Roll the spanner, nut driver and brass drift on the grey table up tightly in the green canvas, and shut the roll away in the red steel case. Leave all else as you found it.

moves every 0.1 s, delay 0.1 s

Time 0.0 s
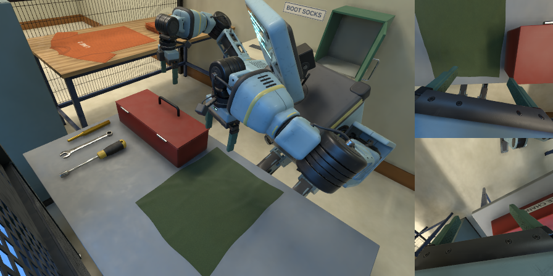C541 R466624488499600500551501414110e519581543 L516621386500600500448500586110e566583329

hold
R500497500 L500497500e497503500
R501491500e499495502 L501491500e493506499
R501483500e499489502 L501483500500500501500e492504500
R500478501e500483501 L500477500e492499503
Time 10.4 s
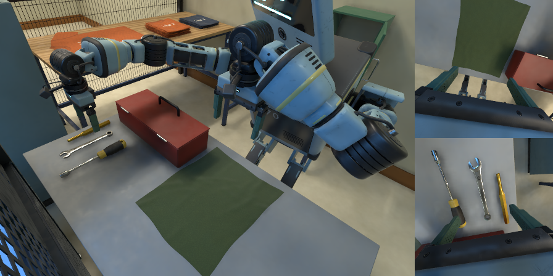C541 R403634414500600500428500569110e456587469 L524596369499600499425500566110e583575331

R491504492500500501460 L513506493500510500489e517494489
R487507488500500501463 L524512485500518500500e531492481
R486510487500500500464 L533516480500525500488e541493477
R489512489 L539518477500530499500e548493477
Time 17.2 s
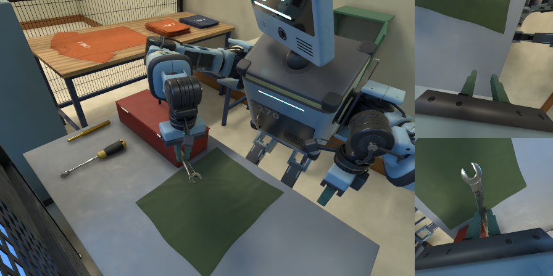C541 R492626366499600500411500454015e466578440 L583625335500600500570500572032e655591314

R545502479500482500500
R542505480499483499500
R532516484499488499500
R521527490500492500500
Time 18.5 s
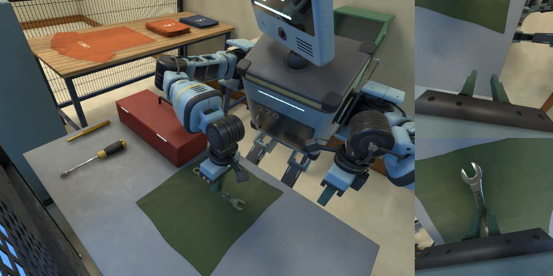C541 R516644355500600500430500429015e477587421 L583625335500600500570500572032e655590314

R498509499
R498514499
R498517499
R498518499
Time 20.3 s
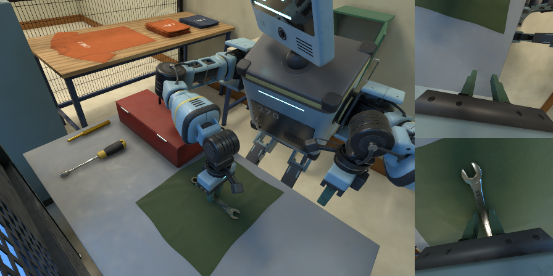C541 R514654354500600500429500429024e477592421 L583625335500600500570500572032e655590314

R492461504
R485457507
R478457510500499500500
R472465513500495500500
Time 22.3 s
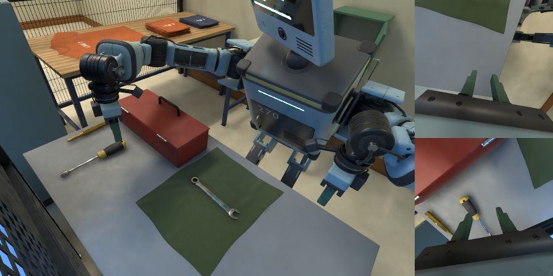C541 R433626392500600500551500414053e457586463 L583625335500600500570500572032e655590314

R474517512500486501500
R485522507500492501500
R494522502500496501503
R499517500
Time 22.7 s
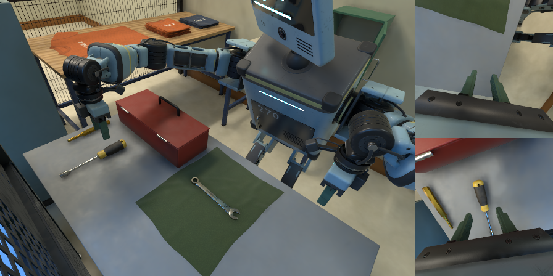C541 R421632397500600500569500427053e456590465 L583625335500600500570500572032e655590314

R500510500
hold
hold
hold
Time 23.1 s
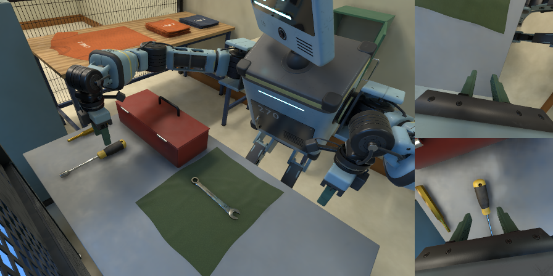C541 R420638397499600500570500428056e456592465 L583625335500600500570500572032e655590314

hold
hold
R501506500
R503512500
R504520501
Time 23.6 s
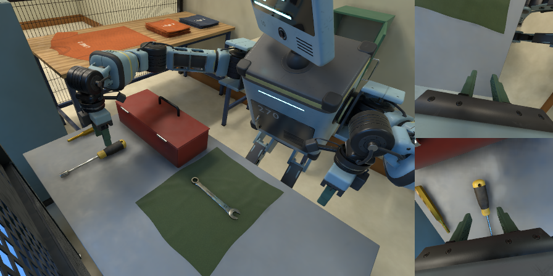C541 R421639397499600500570500428056e455592466 L583625335500600500570500572032e655590314

R504526501500499500500e499507505
R502526501
R501522500
R501517500
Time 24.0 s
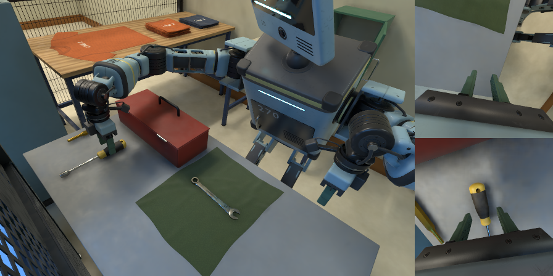C541 R422650398499600500570501429056e455595467 L583625335500600500570500572032e655590314

R500511500
hold
R500501500
R500500500500500500460
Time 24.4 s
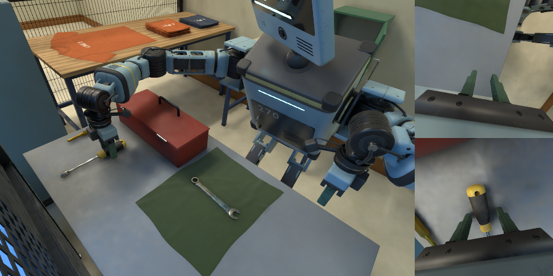C541 R422654398499600500570500429056e455598467 L583625335500600500570500572032e655590314

R500500500500500500460
R500500500500500500460
R500500500500500500464
hold
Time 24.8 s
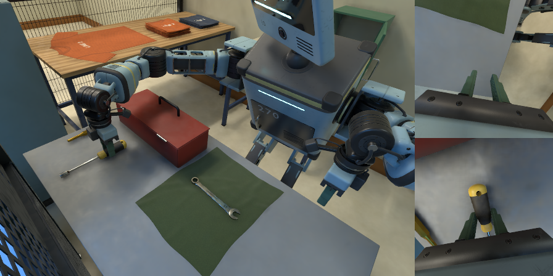C541 R422654398499600500570501429032e455598467 L583625335500600500570500572032e655590314

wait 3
R500492500
R500481500
R500467500
R500456500
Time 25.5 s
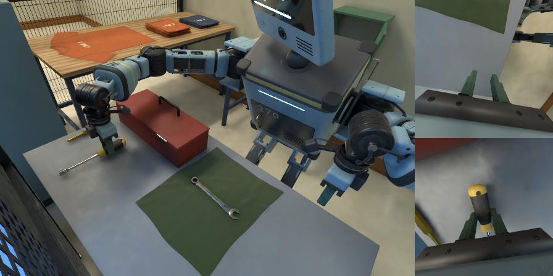C541 R422650398499600500570501429032e455596467 L583625335500600500570500572032e655590314

R500448499
R501447499
R506451498500502500500
R513460495500505500500
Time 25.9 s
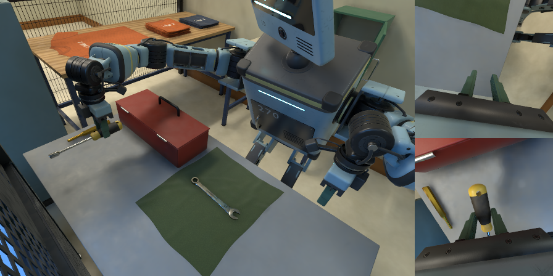C541 R422629398499600500570500429032e456588465 L583625335500600500570500572032e655590314

R525473490500510500500
R536486486500515500500e502491498
R544494482500518500500e502494497
R549498480500520499500e502496492
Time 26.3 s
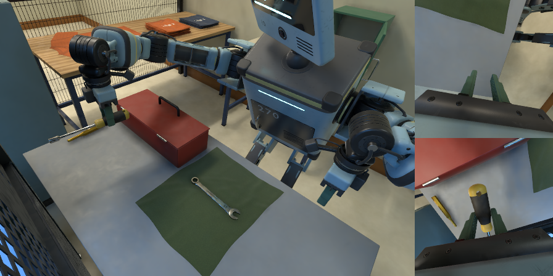C541 R433616394499600500559500419032e457582464 L583625335500600500570500572032e655590314

R551500479500521499500e503495490
R550500480500521500500
R550500480500520500500
R550500480499521499500
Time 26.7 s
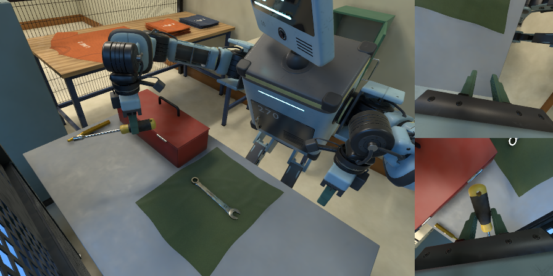C541 R455616385499600500531501405032e459580459 L583625335500600500570500572032e655590314

R549500480499521500500
R550500480500521500500
R550500480500521500500
R550500480500521499500e514490472
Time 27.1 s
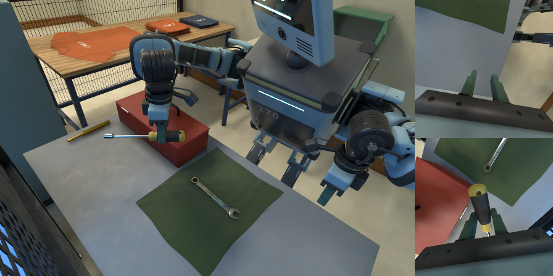C541 R477616376499600500500500400032e462578450 L583625336500600500570500572032e655590314

R549500480500521499500e516489472
R549500480500520500500e518490471
R550500480500520500500e521491469
R550500479500521500500e523491470
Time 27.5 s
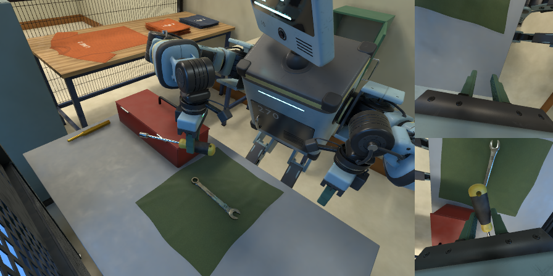C541 R499616368500600500469500405032e469573437 L583625335500600500570500572032e655590314

R550500480500521500500
R548501481500520500500
R541509484500517500500
R532519487499514500500
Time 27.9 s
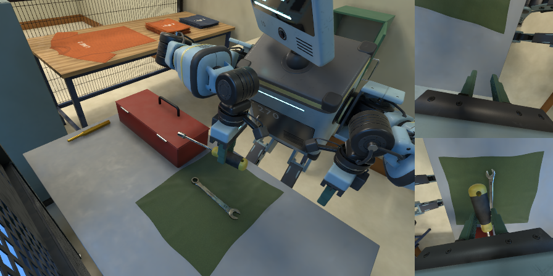C541 R522616359500600500441500420032e481570423 L583625335500600500570500572032e655590314

R519533492499509500500
R508543496
R502543499500501500500
R500537500e499515495
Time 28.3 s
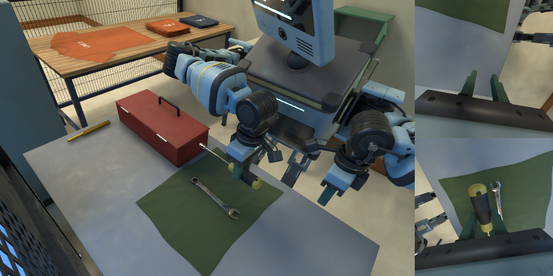C541 R531630355500600500430499429032e485575417 L583625335500600500570500572032e655590314

R500525500
R500513500
hold
hold
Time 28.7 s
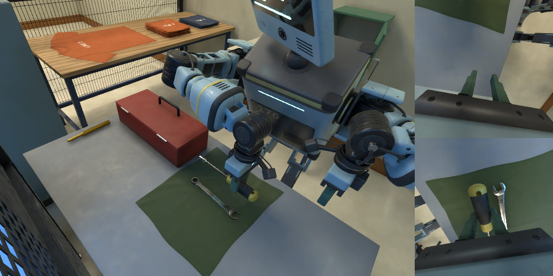C541 R532642355500600500429499429032e484580416 L583625335500600500570500572032e655590314

R500499500
R500500500
hold
R500504500
R500508500
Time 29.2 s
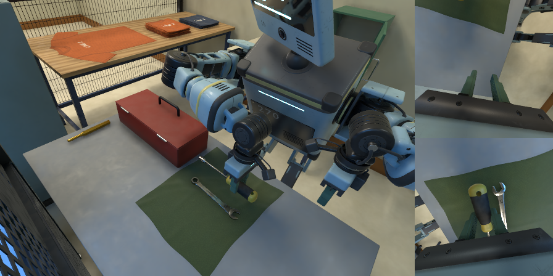C541 R531642355500600499429499429032e484581416 L583625335500600500570500572032e655590314

R500514500
R500518501
R500518501
R500516500
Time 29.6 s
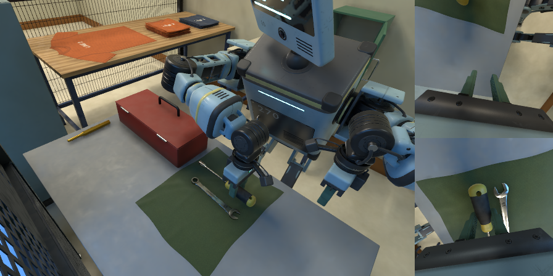C541 R531649355499600500430499429032e484584415 L583625335500600500570500572032e655590314

R500512500
R500506500
R500502500
hold
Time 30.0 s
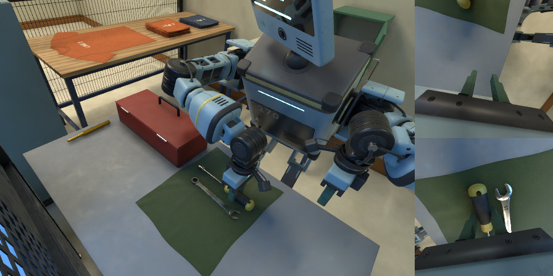C541 R531653355499600500430499429032e484587415 L583625335500600500570500572032e655590314

hold
R500500500500500499510
R500500500500500499509
hold
hold
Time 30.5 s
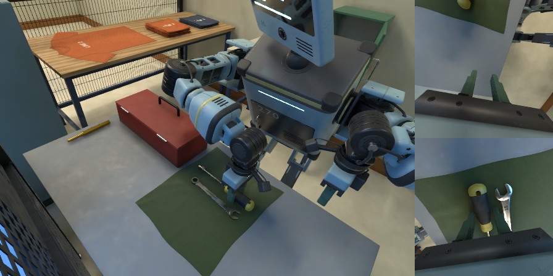C541 R531653355500600500430500429041e484587415 L583625335500600500570500572032e655590314

R500499500
R500493500
R499484500
R495472503
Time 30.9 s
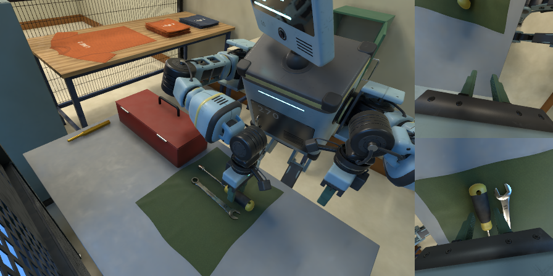C541 R531651355500600500430500429041e484586415 L583625335500600500570500572032e655590314

R490464506
R482462511
R473464516
R466469519500502500500e481481530
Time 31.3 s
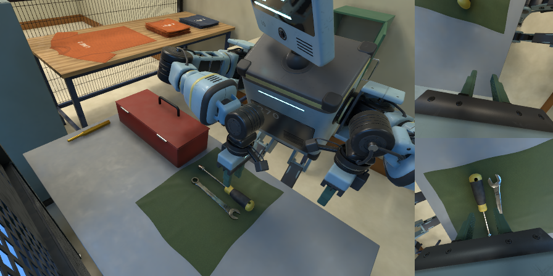C541 R525636359500600500429500429041e481579420 L583625335500600500570500572032e655590314

R463475522500505500500e480486532
R460484524501508501500e479493534
R457492525501512501500e479497536
R455497526500515500500
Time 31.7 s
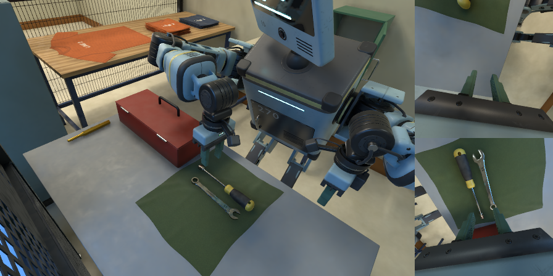C541 R508626369499600500423499436041e472574433 L583625335500600500570500572032e655590314

R455499526500517500500
R455500526500517500500
R455500525500517500500
R455500525501517500500e490502535
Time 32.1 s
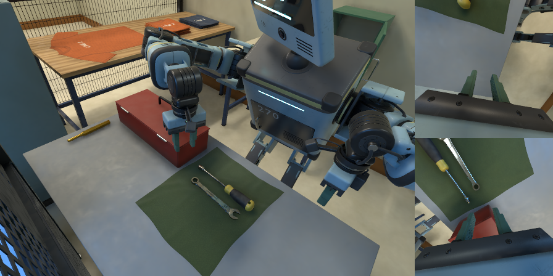C541 R488626380500600499409500458041e463575450 L583625335500600500570500572032e655590314

R455500526501517500500
R455500526500517501500
R455500526500516501500
R454499526500516500500
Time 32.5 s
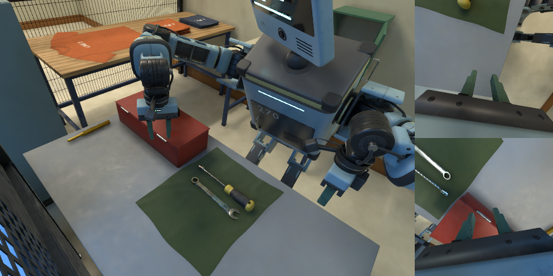C541 R468626391500600500402500483041e458577466 L583625335500600500570500572032e655590314

R455500526500517500500e498503525
R455500526500517500500
R455499526500517500503
R455500526501516500500
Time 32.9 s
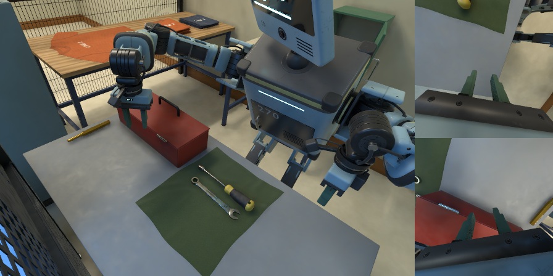C541 R447626403500600499400500509041e457579478 L583625335500600500570500572032e655590314

R454500526501517501500
R454500526500517501500
R455500526500516501500e501501509
R455500526500516500500e501498504
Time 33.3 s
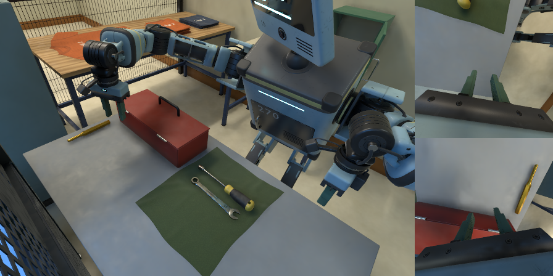C541 R427626414500600500406500534044e456582484 L583625335500600500570500572032e655590314

R455500526500517500500
R456501525500517501500
R457503524500516501500
R465510519500512500500
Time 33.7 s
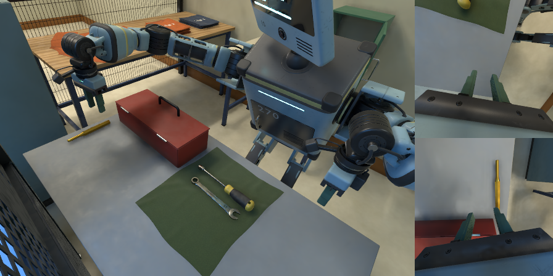C541 R407626426500600500418500557044e456582484 L583625335500600500570500572032e655590314

R476518513500509500500
R487524507500505501500
R494524502
R499518500
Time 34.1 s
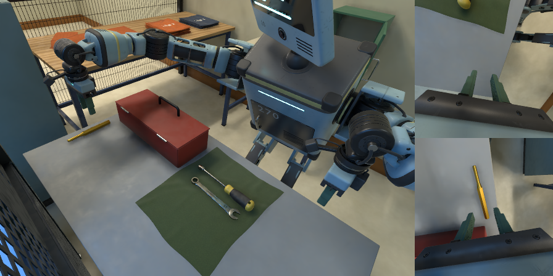C541 R397634431500600500425500566044e456585481 L583625335500600500570500572032e655590314

R500510499
R500504500
hold
R500500500
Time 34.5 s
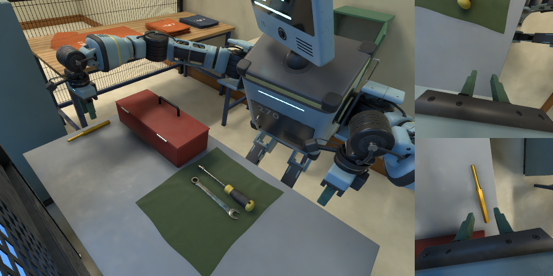C541 R397638431500600500425500566044e455588482 L583625335500600500570500572032e655590314

hold
R500501499
R501506499
R502512499500501500500
R503519499
R503525498
